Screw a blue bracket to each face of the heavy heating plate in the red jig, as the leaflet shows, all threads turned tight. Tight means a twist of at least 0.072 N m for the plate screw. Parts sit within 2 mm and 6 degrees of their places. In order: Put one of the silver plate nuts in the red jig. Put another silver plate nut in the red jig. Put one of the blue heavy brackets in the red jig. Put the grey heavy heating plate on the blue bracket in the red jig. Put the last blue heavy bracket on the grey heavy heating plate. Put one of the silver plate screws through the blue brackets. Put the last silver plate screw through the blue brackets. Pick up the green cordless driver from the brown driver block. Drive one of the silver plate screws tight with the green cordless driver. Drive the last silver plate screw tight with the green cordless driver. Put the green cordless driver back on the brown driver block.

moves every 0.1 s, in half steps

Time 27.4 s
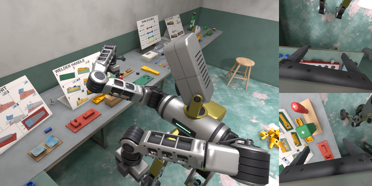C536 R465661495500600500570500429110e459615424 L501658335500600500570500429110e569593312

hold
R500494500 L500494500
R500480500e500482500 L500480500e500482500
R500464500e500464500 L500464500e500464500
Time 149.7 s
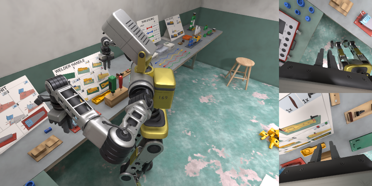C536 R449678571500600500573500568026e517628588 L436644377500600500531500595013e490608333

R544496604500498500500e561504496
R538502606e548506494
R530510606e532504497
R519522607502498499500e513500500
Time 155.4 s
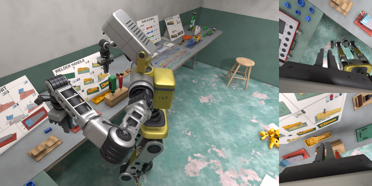C536 R448674543500600501573499569008e507628588 L436644377500600500531500595013e490608333

R460504395498502501500e388492481 Le500500500
R458510396
R457514398498502501500
R455520399
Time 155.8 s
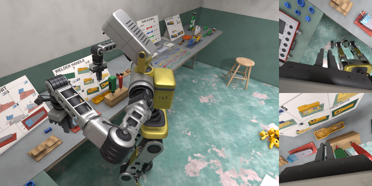C536 R439677521500600500573500568008e482627581 L436644377500600500531500595013e490608333

R453522399500504500500
R454526401
R454530403498504501500e412506428
R452534404498504501500
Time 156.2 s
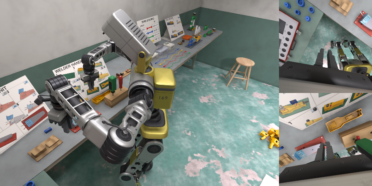C536 R429683499501600500575499566008e461629567 L436644377500600500531500595013e490608333

R451534404499504502500
R453536405
R451536406499504502500
R451536406
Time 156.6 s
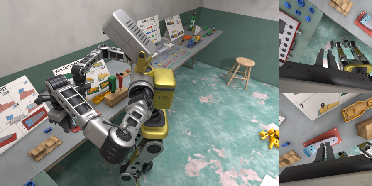C536 R419690478500600500577500563008e447633548 L436644377500600500531500595013e490608333

R452538408500504500500
R456542415
R462544430499502502500
R477544459499502502500
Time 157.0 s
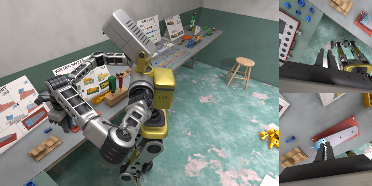C536 R411699461500600500579500562008e440638528 L436644377500600500531500595013e490608333

R490540486
R496526499
hold
hold
hold
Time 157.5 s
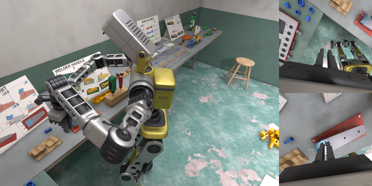C536 R410704460500600500579500562008e440641525 L436644377500600500531500595013e490608333

R499502502
hold
hold
R500502500
R500504500
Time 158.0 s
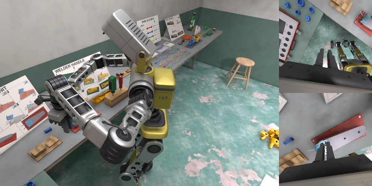C536 R410704460500600500579500562008e440641525 L436644377500600500531500595013e490608333

R500506500
R500508500
R500508500
hold
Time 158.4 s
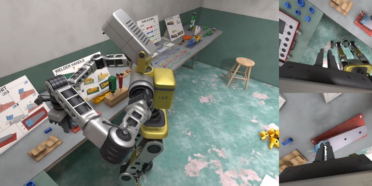C536 R410706460500600500579500562008e440642525 L436644377500600500531500595013e490608333

hold
hold
R500506500
R500510500
R500510500
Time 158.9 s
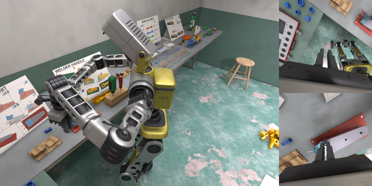C536 R410707460500600500579500562008e440642525 L436644377500600500531500595013e490608333

R500508500
R500508500
R500508500
hold
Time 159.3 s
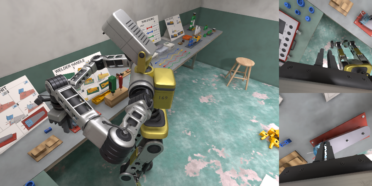C536 R410709460500600500579500562008e440643525 L436644377500600500531500595013e490608333

hold
hold
R500502500500500500507
hold
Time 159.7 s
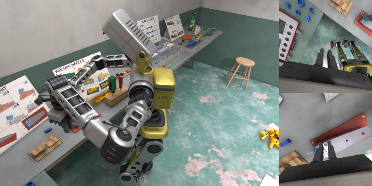C536 R410709460500600500579500562015e440643525 L436644377500600500531500595013e490608333

hold
hold
R501476504
R503454511
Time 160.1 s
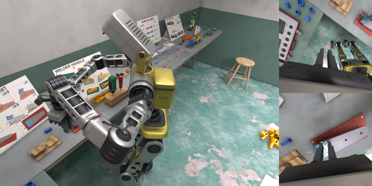C536 R410706461500600500579500562015e440642525 L436644377500600500531500595013e490608333

R513440536
R524436560
R529438575
R530442579
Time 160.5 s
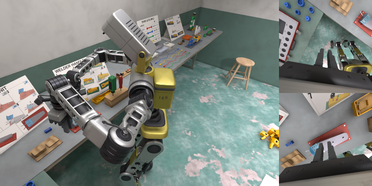C536 R415692474499600500579501562015e443636538 L436644377500600500531500595013e490608333

R530442581e531462576
R531442583
R532442580
R532444580
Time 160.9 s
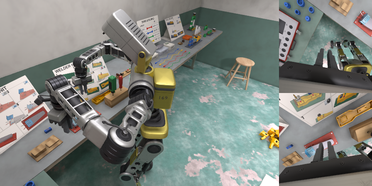C536 R421680491499600500579501562015e451628555 L436644377500600500531500595013e490608333

R530444581
R531444583
R533444582
R530442581
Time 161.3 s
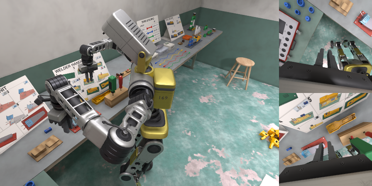C536 R428668509499600500579501562015e463624569 L436644377500600500531500595013e490608333

R530442581
R530444581
R530444581
R530444581
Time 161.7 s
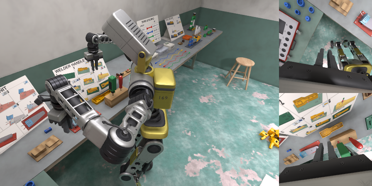C536 R435655526499600500579501562015e478622579 L436644377500600500531500595013e490608333

R530444579
R529446575
R522458558
R516474539
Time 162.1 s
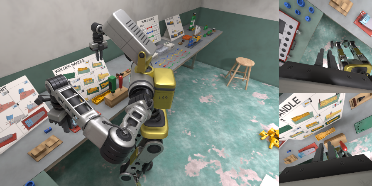C536 R440645541500600500579501562015e489621584 L437644377500600500531500595013e490608333

R508488521
R502496506
hold
hold
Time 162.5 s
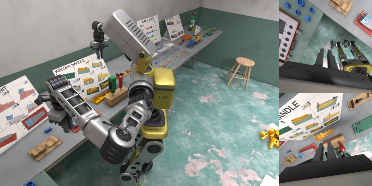C536 R441644542500600500579500562015e490621584 L436644377500600500531500595013e490608333

hold
hold
hold
R500502500
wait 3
B499500496
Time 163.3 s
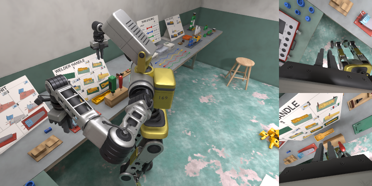C536 R441644542500600500579500562015e490621584 L436644377500600500531500595013e490608333

B496500483
R500500500 B491500465
R503500501 L501498502 B488501449
L501498504 B486501440
